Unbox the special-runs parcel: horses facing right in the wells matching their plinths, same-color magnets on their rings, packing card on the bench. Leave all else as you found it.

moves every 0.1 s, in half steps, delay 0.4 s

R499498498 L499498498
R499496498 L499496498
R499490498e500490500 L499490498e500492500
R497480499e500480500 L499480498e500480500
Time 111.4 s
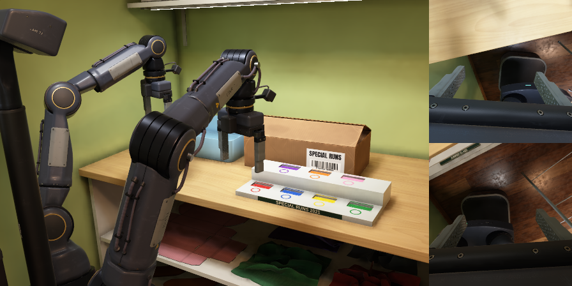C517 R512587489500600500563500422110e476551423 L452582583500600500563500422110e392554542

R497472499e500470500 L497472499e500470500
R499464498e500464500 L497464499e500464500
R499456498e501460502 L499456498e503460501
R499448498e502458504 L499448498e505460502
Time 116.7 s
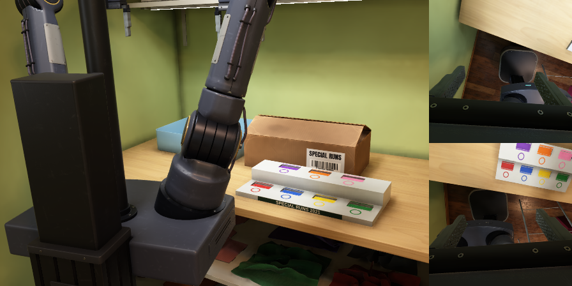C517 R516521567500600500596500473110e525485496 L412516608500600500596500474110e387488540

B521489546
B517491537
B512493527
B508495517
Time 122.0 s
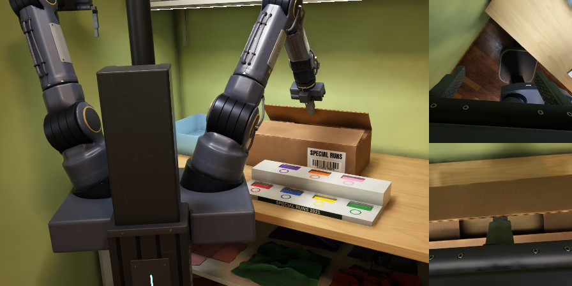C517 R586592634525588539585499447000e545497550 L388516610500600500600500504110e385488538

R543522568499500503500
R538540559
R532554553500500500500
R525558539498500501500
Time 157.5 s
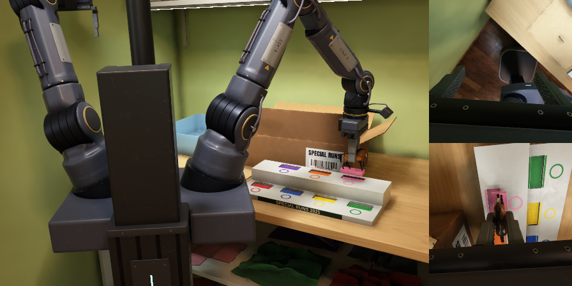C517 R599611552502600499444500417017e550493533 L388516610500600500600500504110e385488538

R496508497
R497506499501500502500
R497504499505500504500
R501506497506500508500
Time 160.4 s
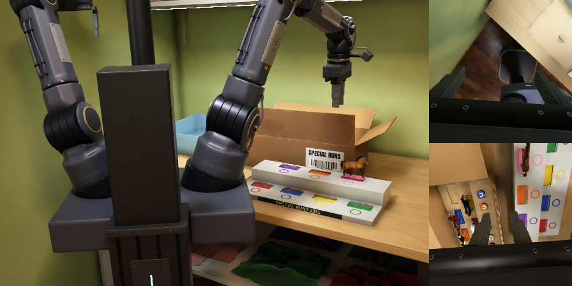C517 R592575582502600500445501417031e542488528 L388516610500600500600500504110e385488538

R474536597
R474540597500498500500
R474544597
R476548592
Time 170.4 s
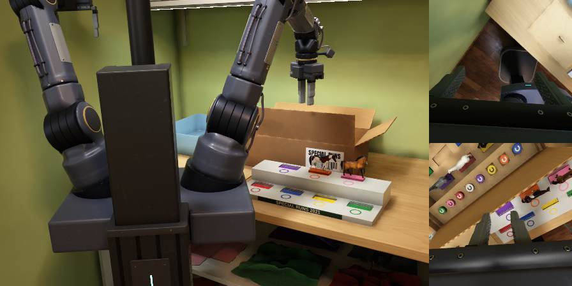C517 R571575594501600500553499415031e540487528 L388516610500600500600500504110e385488538

R482526557500424500500
R481528558500424500500e518530552
R482530557500422500500
R484532556500424500500
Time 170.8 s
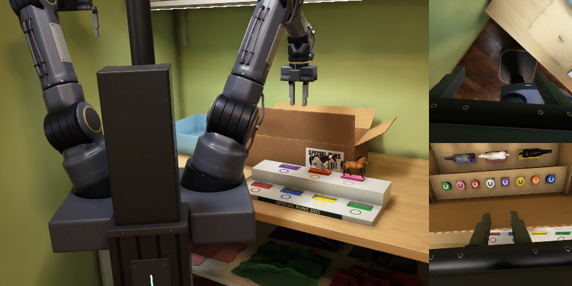C517 R567579607500600500590500457031e542490539 L388516610500600500600500504110e385488538

R482536557500424500500
R482538557502424499500
R482546557502424499500
R483556554500428500500
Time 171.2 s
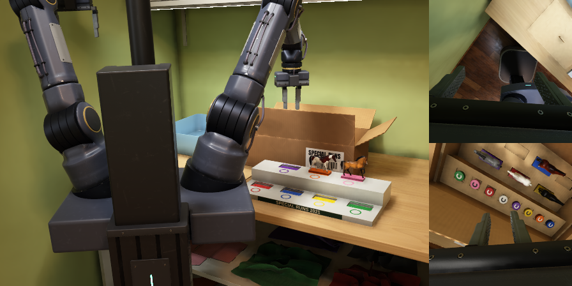C517 R563586619500600500599500512031e545496549 L388516610500600500600500504110e385488538

R485568544500440500500
R491568530500458500500
R496544514502476499500
R499512503
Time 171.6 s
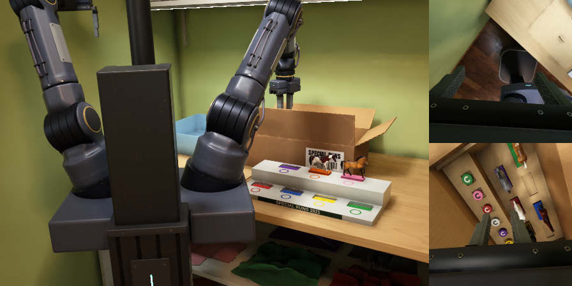C517 R560595632500600500577500563031e547505561 L388516610500600500600500504110e385488538

R498498496
hold
R499502498500502500505
R500526500501506502500
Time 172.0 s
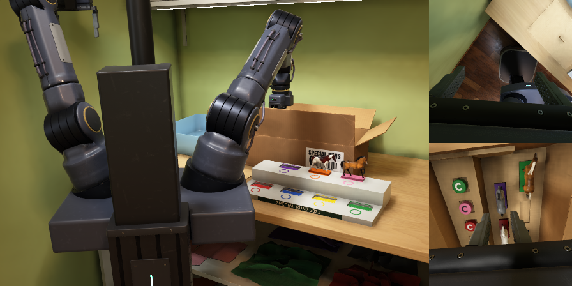C517 R558608639500600499552501585031e549514570 L388516610500600500600500504110e385488538

R501552502501510502500
R500564500500508500500
R497566499500504500500
R499554498
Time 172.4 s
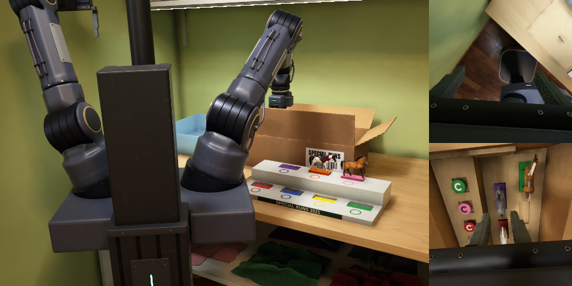C517 R557608639501600500552500585031e549514569 L388516610500600500600500504110e385488538

R501538497
R501520497
hold
hold
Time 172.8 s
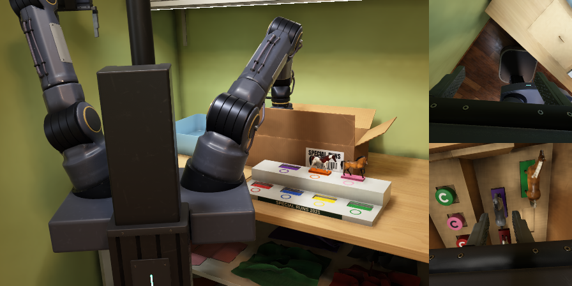C517 R557621640500600500556500583036e550520574 L388516610500600500600500504110e385488538

hold
R499498498500500500477
hold
hold
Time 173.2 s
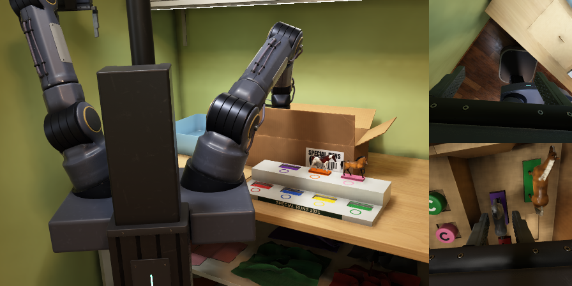C517 R558626640500600500556500583036e551523575 L388516610500600500600500504110e385488538

hold
hold
hold
R499482498500500500495
R499458498
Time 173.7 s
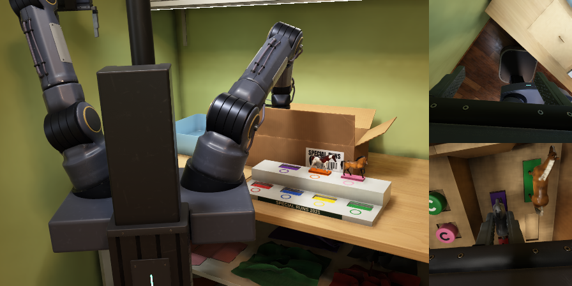C517 R558626640500600500556500583017e551523576 L388516610500600500600500504110e385488538

R499430498
R499404498
R498390496500502500500
R497384495500504500500
R497386490500512500500
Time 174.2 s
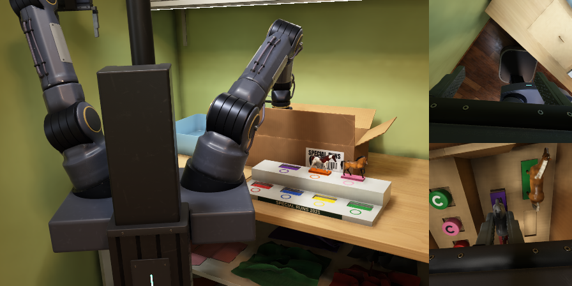C517 R558621640500600500556500583017e550521574 L388516610500600500600500504110e385488538

R498386483500524500500
R499392473500540500500
R499400460500558500500
R497418452498570501500
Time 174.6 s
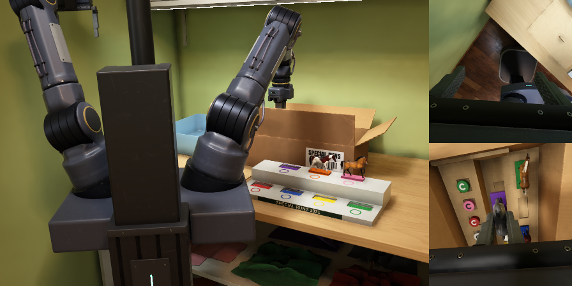C517 R557598639500600500558500581017e548511567 L388516610500600500600500504110e385488538

R495440448498574501500
R497460447500578500500
R496472446500580500500
R497482447500578500500
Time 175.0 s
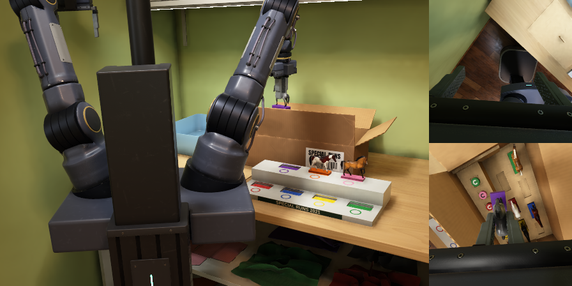C517 R557576633500600501582500557017e544501558 L388516610500600500600500504110e385488538

R497490447500578500500
R497496447500578500500
R497498447498578501500
R497498447498578501500
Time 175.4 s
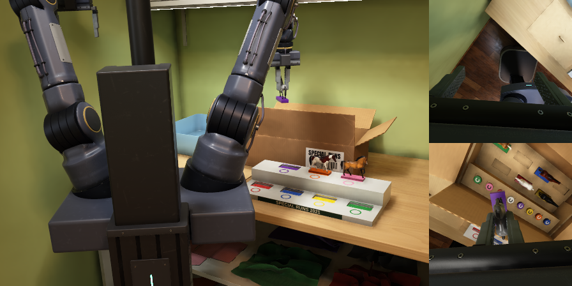C517 R557568622500600500600500502017e541494547 L388516610500600500600500504110e385488538

R497498447500580500500
R497498447500578500500
R497498447500578500500
R497498447500578500500
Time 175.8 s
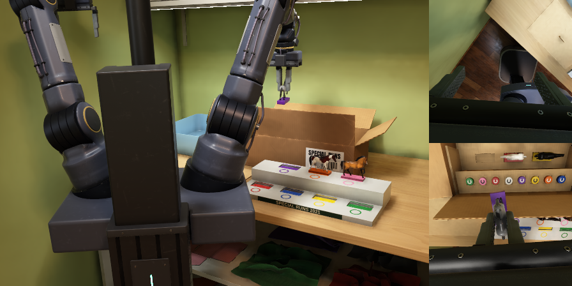C517 R556567611500600500585500447017e539489538 L388516610500600500600500504110e385488538

R497498447500578500500
R497500447500576500500
R498506449500574500500
R497524452500572500500
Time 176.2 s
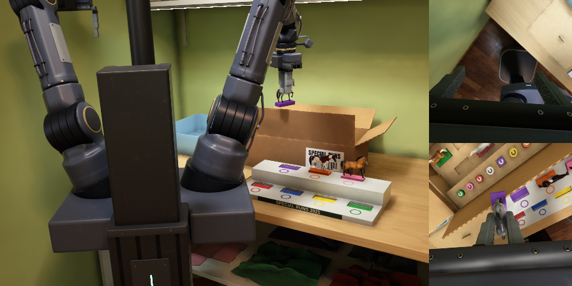C517 R556567599500600500535500406017e538486525 L388516610500600500600500504110e385488538

R497548452500570500500
R497572461500560500500
R499596469500546500500
R500608478500530500500
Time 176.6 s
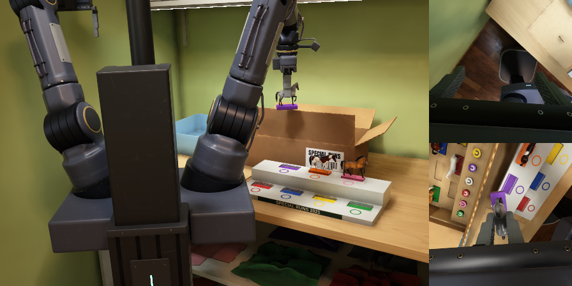C517 R555568589500600500487500401017e538485518 L388516610500600500600500504110e385488538

R499612485500518500500
R498602492500510500500
R500592496
R501566497
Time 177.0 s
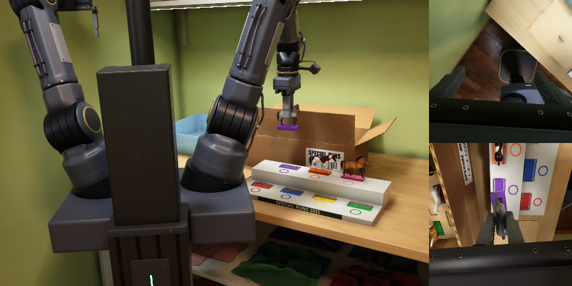C517 R555586582500600500450500414017e538485516 L388516610500600500600500504110e385488538

R499532498
hold
hold
hold
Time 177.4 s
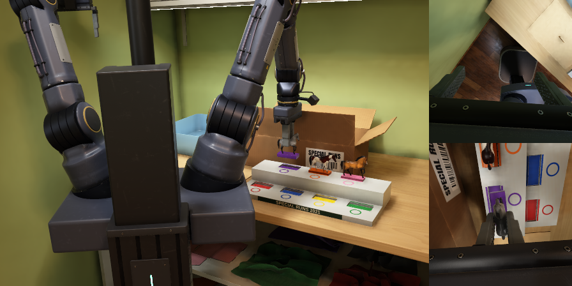C517 R555608581500600499444499417017e540488531 L388516610500600500600500504110e385488538

R505508506496504493500
R511518512493508488500
R507518510494506489500
R502512504496502493500
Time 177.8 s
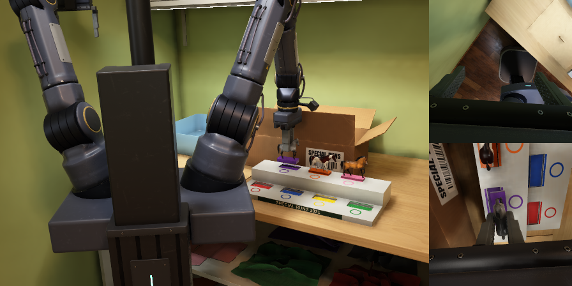C517 R555610581500600499444500417017e540489535 L388516610500600500600500504110e385488538

R497508499
R496508497
R499506498501500502500
R499504498503500505500
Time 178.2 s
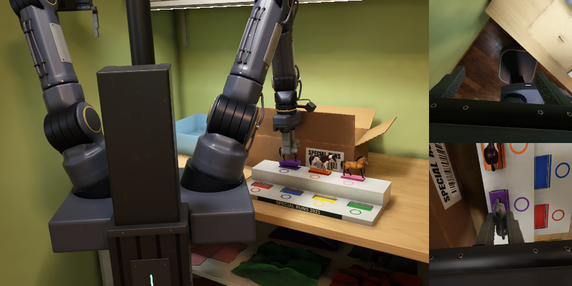C517 R556613583507600496441500419017e540490541 L388516610500600500600500504110e385488538

R501506497507500510500
R503508496508500511500
R503504496
R502500499502500504500
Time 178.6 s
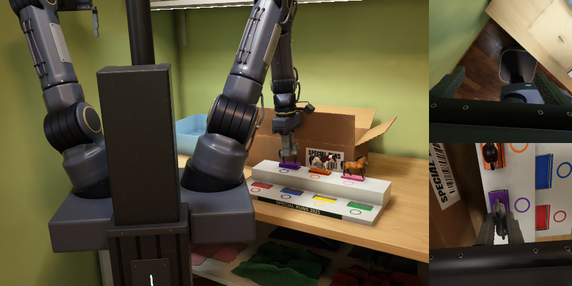C517 R556615583506600496441500419017e540491543 L388516610500600500600500504110e385488538

hold
hold
hold
hold
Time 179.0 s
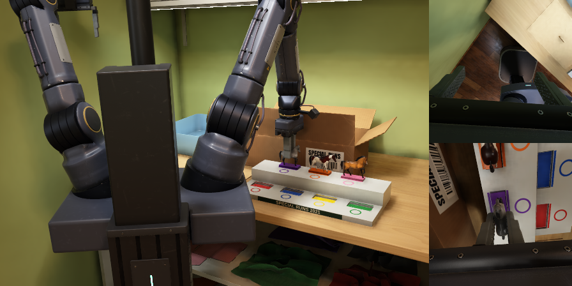C517 R556616582500600499441500419017e542492542 L388516610500600500600500504110e385488538

hold
R501500497
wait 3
R500500500502500499514
hold
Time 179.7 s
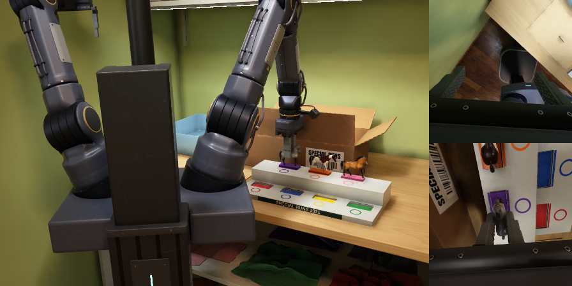C517 R557616583500600500441500419017e543492542 L388516610500600500600500504110e385488538

hold
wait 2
R500498496
R500478496
R499444498
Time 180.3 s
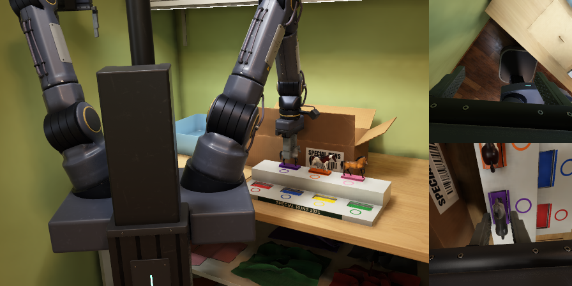C517 R557616583500600500441500419031e543492542 L388516610500600500600500504110e385488538

R498412501500496500500
R499398503500492500500
R499392512500484500500
R500392521497474499500
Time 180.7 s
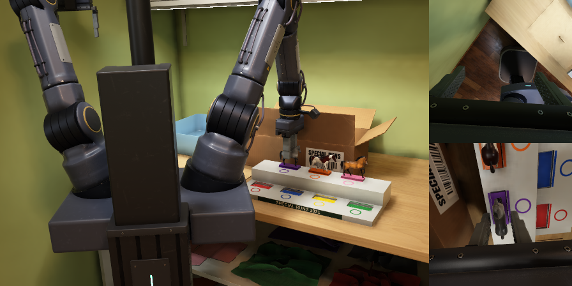C517 R557615582500600500441500419031e542491541 L388516610500600500600500504110e385488538

R501402531497460499500
R499412546500444500500
R499430555500432500500
R499454559500424500500
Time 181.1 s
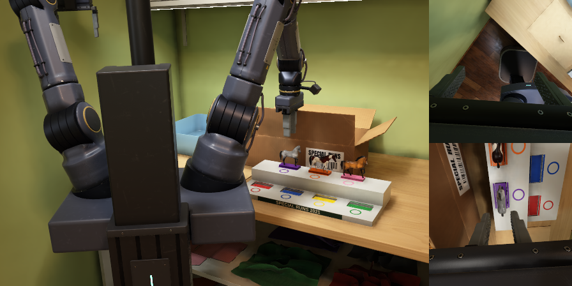C517 R557594584500600501446501416031e539486525 L388516610500600500600500504110e385488538

R499478559500424500500
R499496559500426500500
R499506562500424500500
R499512557500424500500
